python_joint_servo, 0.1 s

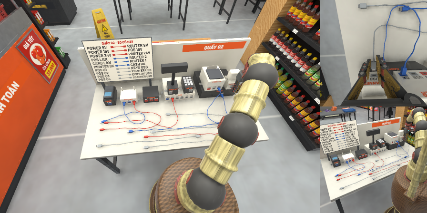R joints 54 52 13 53 0 61 -38, 498 -636 934, 1 0 -100, 27 96 0, 17. Torso joints 253. Base. Camera 45 156 1735, 54 -21 -82, -36 -93 0
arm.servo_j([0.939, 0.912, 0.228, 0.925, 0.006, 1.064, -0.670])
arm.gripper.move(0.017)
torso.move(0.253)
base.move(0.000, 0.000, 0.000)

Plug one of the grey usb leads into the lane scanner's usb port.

arm.servo_j([0.933, 0.930, 0.221, 0.907, 0.005, 1.072, -0.664])
arm.gripper.move(0.000)
